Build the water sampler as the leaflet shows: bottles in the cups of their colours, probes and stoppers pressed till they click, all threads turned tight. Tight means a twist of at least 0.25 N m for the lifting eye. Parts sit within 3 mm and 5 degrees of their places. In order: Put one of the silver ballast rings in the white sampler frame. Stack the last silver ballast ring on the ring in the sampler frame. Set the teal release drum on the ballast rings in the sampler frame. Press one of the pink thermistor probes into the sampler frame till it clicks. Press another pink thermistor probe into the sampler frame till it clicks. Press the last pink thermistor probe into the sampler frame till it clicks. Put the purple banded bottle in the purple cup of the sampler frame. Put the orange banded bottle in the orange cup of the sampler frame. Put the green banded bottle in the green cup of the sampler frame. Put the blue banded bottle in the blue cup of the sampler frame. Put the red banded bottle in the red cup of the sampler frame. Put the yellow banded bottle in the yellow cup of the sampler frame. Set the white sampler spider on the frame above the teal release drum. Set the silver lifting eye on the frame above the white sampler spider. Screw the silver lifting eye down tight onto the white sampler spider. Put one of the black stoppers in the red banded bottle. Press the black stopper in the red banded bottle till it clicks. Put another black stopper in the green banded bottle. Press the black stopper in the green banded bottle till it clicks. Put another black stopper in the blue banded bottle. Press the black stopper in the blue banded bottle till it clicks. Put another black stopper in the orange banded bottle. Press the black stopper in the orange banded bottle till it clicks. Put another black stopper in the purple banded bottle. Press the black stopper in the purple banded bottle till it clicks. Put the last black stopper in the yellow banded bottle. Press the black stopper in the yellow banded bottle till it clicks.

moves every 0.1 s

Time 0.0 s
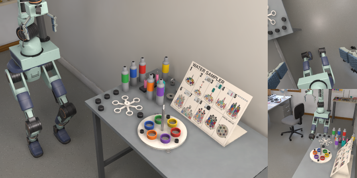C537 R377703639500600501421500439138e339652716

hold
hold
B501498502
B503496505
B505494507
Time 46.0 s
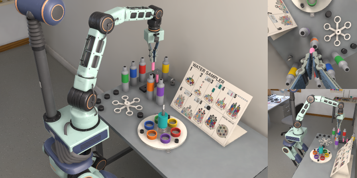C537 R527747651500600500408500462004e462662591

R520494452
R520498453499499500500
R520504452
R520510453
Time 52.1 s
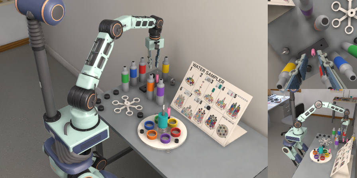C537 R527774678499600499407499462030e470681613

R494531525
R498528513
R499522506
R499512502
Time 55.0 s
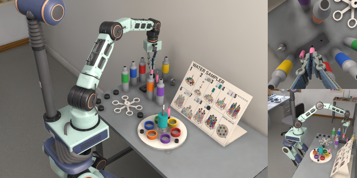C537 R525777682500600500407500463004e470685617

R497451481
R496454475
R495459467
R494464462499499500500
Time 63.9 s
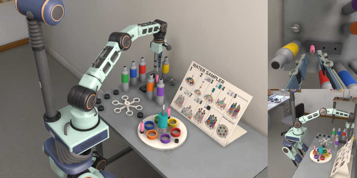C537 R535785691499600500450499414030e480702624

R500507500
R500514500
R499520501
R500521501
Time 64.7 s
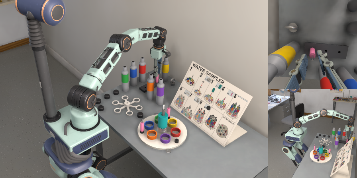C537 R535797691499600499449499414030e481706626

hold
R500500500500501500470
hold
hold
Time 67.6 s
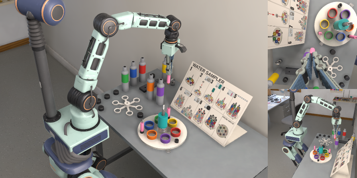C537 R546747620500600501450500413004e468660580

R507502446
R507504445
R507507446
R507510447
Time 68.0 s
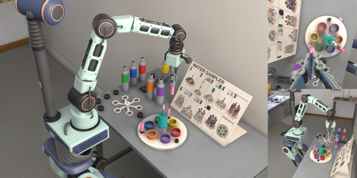C537 R549749593499600500451500413004e467657572

R507515448
R506519448
R506525451499499500500
R506530455
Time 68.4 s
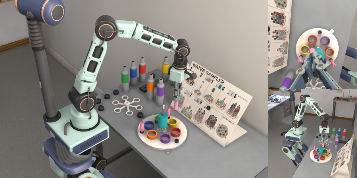C537 R552756574499600500451500413004e470657568

R505537463
R504543469
R503546478
R502544487
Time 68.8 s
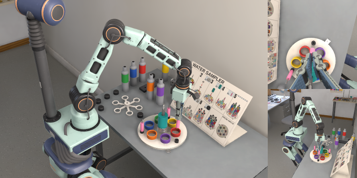C537 R554775557498600500451499413004e479661567

R501537493
R500525497
R500513500
hold
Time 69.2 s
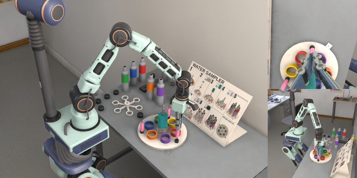C537 R555787555499600499451499413004e485665568

R500500500
hold
hold
R499503500501500500500
R499507500501500499500
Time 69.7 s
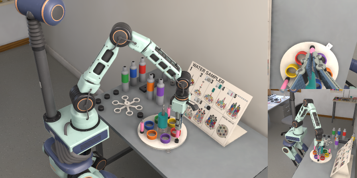C537 R554788555499600500451499413004e485665568

R499508500501500499500
R500507501
R500506500
R500506500
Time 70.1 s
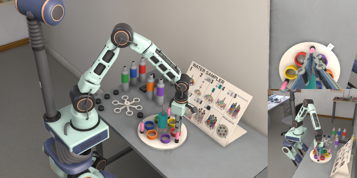C537 R554791555500600501451501413004e486665568

R500505500
R500505501
R500505501
hold
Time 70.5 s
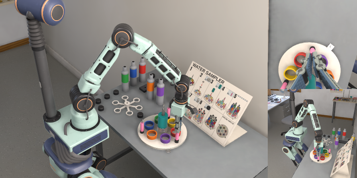C537 R554792555500600501451501413004e487666568

hold
R500506500
R500509500
R500512500
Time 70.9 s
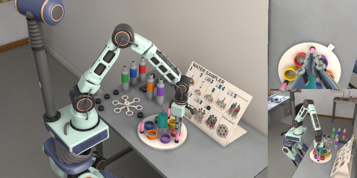C537 R554792555500600501451501413004e487666568

R500515501
R499516501
R499515501
hold
hold
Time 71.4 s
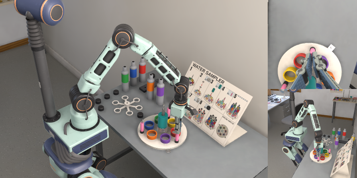C537 R554794555501600501451501413004e488667568

R500508500
R500502500500500501512
R500500500
hold
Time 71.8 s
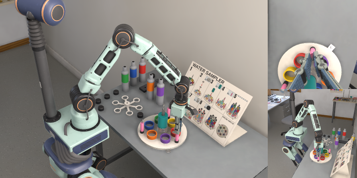C537 R554793555500600501451501413015e488667568

hold
R500499499
R500490499
R500478500
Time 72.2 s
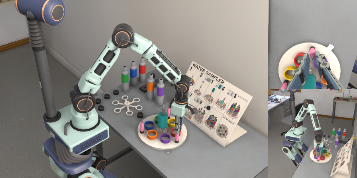C537 R554791555500600501451500413018e487666568

R499470504
R498468510500500500531
R496471522
R493475536
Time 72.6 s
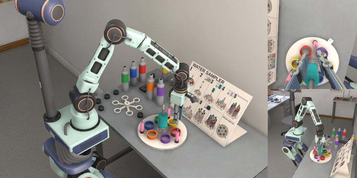C537 R553778562500600501451501413033e479661568

R491480545
R491483549
R491484550
R491485550500501501500
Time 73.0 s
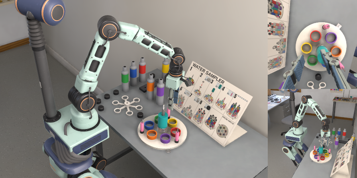C537 R549771581500600500451500413049e471659572

R491485550
R490485550
R490484550501501500500
R491484550
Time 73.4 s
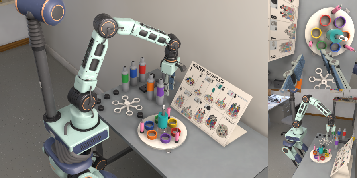C537 R544763605500600500450500413049e468658577

R491485550
R490486551500500500500
R490489551e498507521
R491494549500501500500
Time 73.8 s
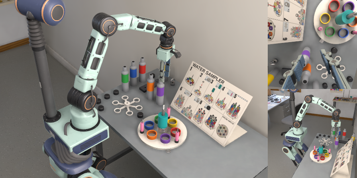C537 R540757627500600500450500414049e466660584

R492503542
R494511532
R497517520
R498519511
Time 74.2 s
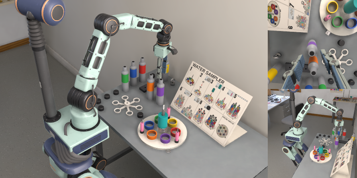C537 R537763639500600499449499414049e468664592

R499513503
hold
hold
R500500500
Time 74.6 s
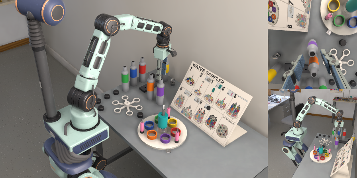C537 R537765640500600500449500414049e468665593

R500502500
R500512500
R500522500
R499526500
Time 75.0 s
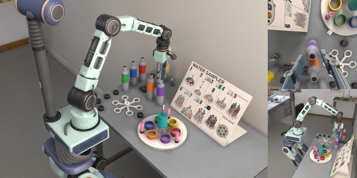C537 R537771640500600500449500414049e469666594

R500521501
R500513500
hold
hold
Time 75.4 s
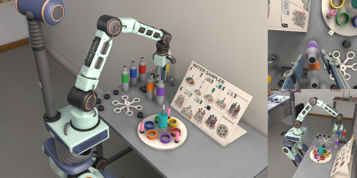C537 R537776640500600500449500414049e470667596

R500499500500500500460
R500500500500500500460
R500500500500500500460
R500500500500500500465
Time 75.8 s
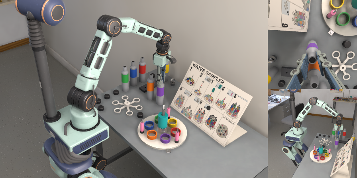C537 R537776640500600500449500414024e470667596

hold
hold
hold
hold
R500488500
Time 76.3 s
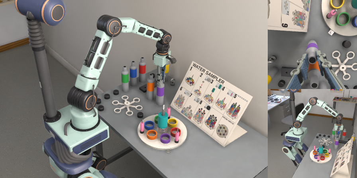C537 R537775640500600499449499414023e470667596

R500476499
R500463498
R500455497
R500449495
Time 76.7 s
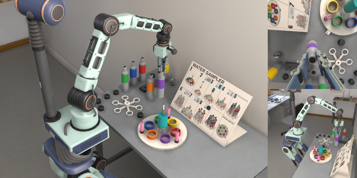C537 R537759639500600500449500414023e467664592

R500447491
R500447487
R501449484
R501451479
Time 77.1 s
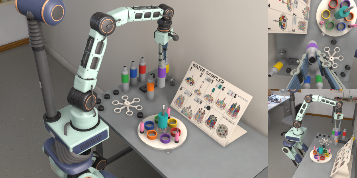C537 R538736633500600500449500414023e464660585

R501455473
R501459467500499500500
R501464461
R501471457
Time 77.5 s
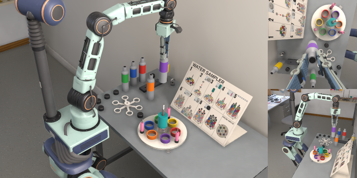C537 R538719618500600500450500413023e461657577

R501477452
R500485449
R501491447
R501498447
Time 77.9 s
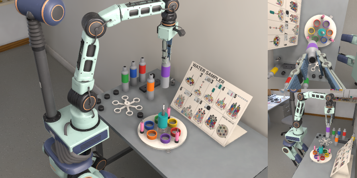C537 R539713596500600501450501413023e456653567

R501504448499499500500
R501512450
R501519452
R501528456
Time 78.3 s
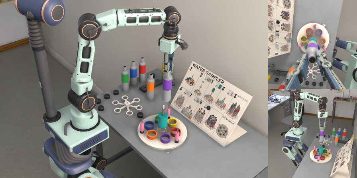C537 R540718577500600501451500413023e452652560

R501535462
R501542471499499500500
R501546477
R501550483
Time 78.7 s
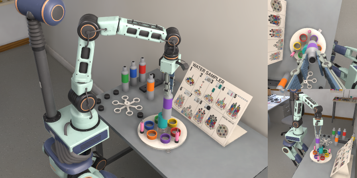C537 R540739562500600500452500413023e453652559

R501550488500500500500
R500547493
R500544496
R500533498
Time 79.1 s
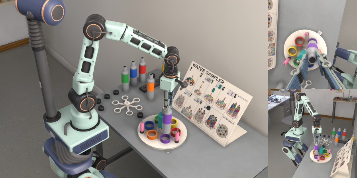C537 R540759559500600500451500413023e458653562

R500523500
R500512500
hold
hold
hold
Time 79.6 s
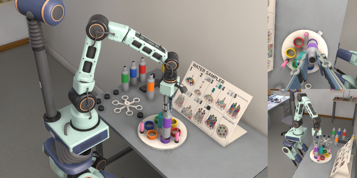C537 R540764559500600500451500413023e461654563

hold
R499503501
R499507501
R499509501
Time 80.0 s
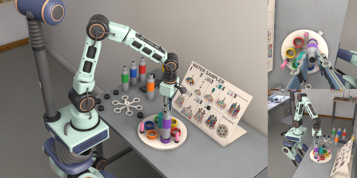C537 R540766559500600500451500413023e461654563

R500509500
R500510500
R500512500
R499511500
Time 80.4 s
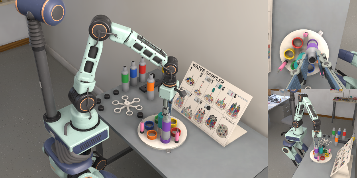C537 R540770559500600500451500413023e464655564

R500509500
R500505500
R500502500
hold
hold
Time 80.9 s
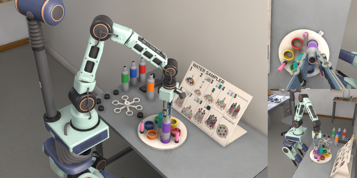C537 R540772559500600500451500413023e465655565

R500500500500500500513
hold
hold
hold
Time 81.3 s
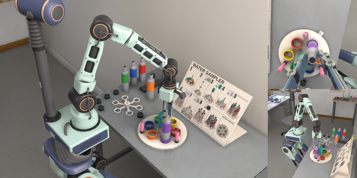C537 R540772559500600500451500413037e465655565

R500498500
R500488500
R500477500
R499471503
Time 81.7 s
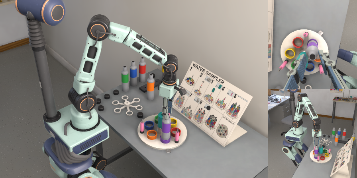C537 R540767559500600500451500413037e462654564

R498471509500500501512
R496478523
R494486536
R493493547500500500500
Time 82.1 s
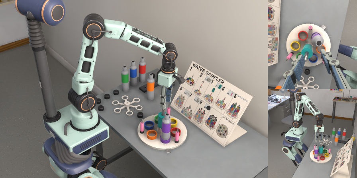C537 R538757571499600500451500413049e457653563

R492497552
R491500555
R491501555500501500500
R491501554
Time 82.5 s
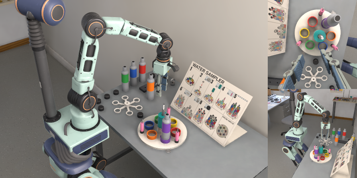C537 R534757592500600499451499413049e456653567

R491500554
R491500554
R492500555501501500500
R492500554e504506524
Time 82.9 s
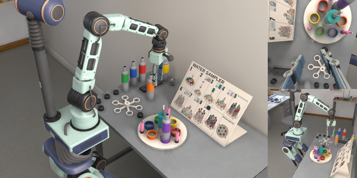C537 R530757615500600499450499413049e458655575

R491500554
R491500554
R492501554
R492506550501501500500
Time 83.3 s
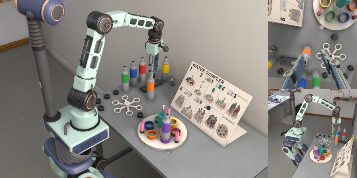C537 R525758642499600499450499414049e460659587

R493512542
R495516528
R497518514
R500512505
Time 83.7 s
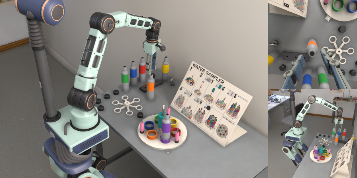C537 R523765652499600499449499414049e463664595

hold
hold
hold
R499511500
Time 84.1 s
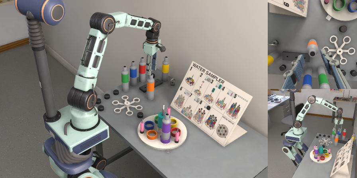C537 R523765652500600500449500414049e463664595

R499522500
R499526500
R500522500
R500513500
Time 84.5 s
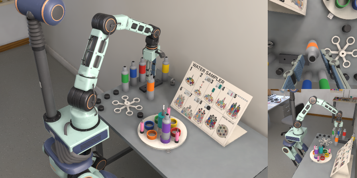C537 R523774652500600500449499414049e464666598

hold
hold
R500500500500500500460
R500500500500500500460
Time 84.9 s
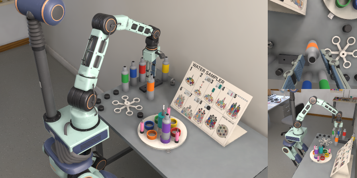C537 R523776652500600500449500414045e465666598

R500500500500500500460
R500500500500500500460
R500500500
hold
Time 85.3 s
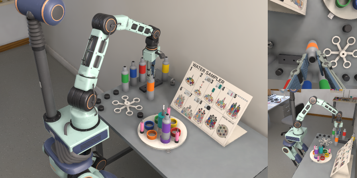C537 R523776652500600500449500414024e465666598

hold
hold
R500491496
R500482491
R500478480
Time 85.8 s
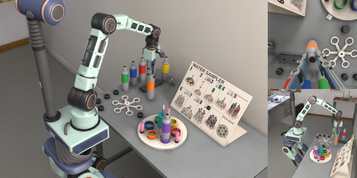C537 R523772650500600500449500414023e464665596

R499479468
R499480458
R499480452500499500500
R499481450
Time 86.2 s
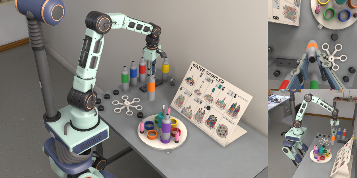C537 R523763634500600501449501414023e459658583

R499481450
R499481450
R499482451499499501500
R499481450
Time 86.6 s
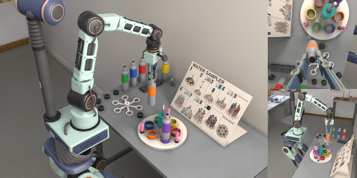C537 R523756615500600501450501413023e452653569

R499481451
R499481450499500500500
R500482450
R499483450499499500500
